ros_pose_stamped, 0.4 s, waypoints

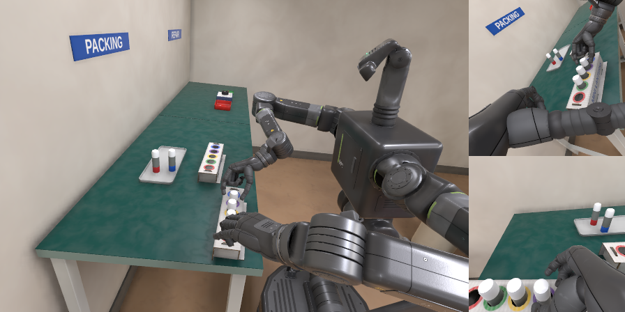R 456 60 889, 19 61 -77, 95 -30 -1, 30, tips 15 15 124, 15 77 126, 6 44 71, -10 41 63, -21 40 57. L 421 360 967, 16 -19 -97, -63 74 -24, 76, tips 116 9 52, 23 -81 105, 4 -84 112, -13 -79 106, -32 -103 103. Base. Camera 479 712 1366, -2 -89 -46, -99 -3 10
right_pose: {position: {x: 0.4558, y: 0.0604, z: 0.8894}, orientation: {x: -0.760, y: -0.553, z: -0.272, w: 0.206}}
right_gripper: {position: 0.0304}
right_thumb: {thumb_x: 0.0153, thumb_y: 0.0151, thumb_z: 0.1244}
right_index: {index_x: 0.0152, index_y: 0.0773, index_z: 0.1259}
right_middle: {middle_x: 0.0060, middle_y: 0.0437, middle_z: 0.0715}
right_ring: {ring_x: -0.0098, ring_y: 0.0411, ring_z: 0.0632}
right_little: {little_x: -0.0213, little_y: 0.0396, little_z: 0.0572}
left_pose: {position: {x: 0.4208, y: 0.3599, z: 0.9666}, orientation: {x: -0.345, y: 0.931, z: -0.116, w: 0.040}}
left_gripper: {position: 0.0765}
left_thumb: {thumb_x: 0.1161, thumb_y: 0.0091, thumb_z: 0.0516}
left_index: {index_x: 0.0235, index_y: -0.0807, index_z: 0.1051}
left_middle: {middle_x: 0.0042, middle_y: -0.0840, middle_z: 0.1116}
left_ring: {ring_x: -0.0135, ring_y: -0.0787, ring_z: 0.1055}
left_little: {little_x: -0.0321, little_y: -0.1033, little_z: 0.1027}
base: {forward: 0.0000, left: 0.0000, turn_left: 0.000}

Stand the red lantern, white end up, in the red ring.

right_pose: {position: {x: 0.4596, y: 0.0540, z: 0.9249}, orientation: {x: -0.760, y: -0.553, z: -0.272, w: 0.206}}
right_gripper: {position: 0.0300}
right_thumb: {thumb_x: 0.0151, thumb_y: 0.0157, thumb_z: 0.1244}
right_index: {index_x: 0.0152, index_y: 0.0774, index_z: 0.1258}
right_middle: {middle_x: 0.0066, middle_y: 0.0439, middle_z: 0.0744}
right_ring: {ring_x: -0.0098, ring_y: 0.0407, ring_z: 0.0646}
right_little: {little_x: -0.0212, little_y: 0.0395, little_z: 0.0585}
left_pose: {position: {x: 0.4208, y: 0.3598, z: 0.9666}, orientation: {x: -0.345, y: 0.931, z: -0.115, w: 0.040}}
left_gripper: {position: 0.0768}
left_thumb: {thumb_x: 0.1161, thumb_y: 0.0091, thumb_z: 0.0517}
left_middle: {middle_x: 0.0043, middle_y: -0.0831, middle_z: 0.1117}
left_ring: {ring_x: -0.0135, ring_y: -0.0786, ring_z: 0.1055}
left_little: {little_x: -0.0325, little_y: -0.1038, little_z: 0.1026}
base: {forward: -0.0002, left: 0.0001, turn_left: 0.000}
